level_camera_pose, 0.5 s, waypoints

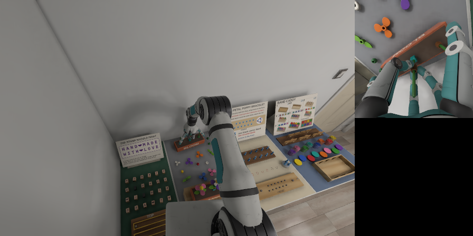R 98 901 662, 0 100 0, -39 0 92, 12, tips 0 -13 146, 97 -31 141, 8 12 147, -8 12 147, -98 -32 141. Base. Camera 1009, 0 73 69, 100 0 0
R524725416500600500461500592012t500500500i500500500m500500500r500500500l500500500 B500500500

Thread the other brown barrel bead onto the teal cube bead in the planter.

R524729416500600500461500592000t500503499m497496498r502497498
